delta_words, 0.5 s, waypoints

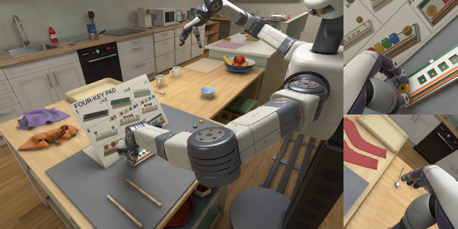R 93 232 1065, 0 100 0, -83 0 56, 96, tips 15 -12 123, 21 106 124, 4 106 125, -13 107 122, -28 104 102. L -183 588 604, 0 100 0, 69 0 -73, 12, tips 15 -34 124, 24 -61 125, 6 -61 125, -10 -42 57, -22 -41 51. Base. Camera 633, -1 53 85, 100 3 0

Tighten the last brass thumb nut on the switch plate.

R right 0 L right 0 ccw 3 open 4t500504500i500497500m500497500r500499500l500500500
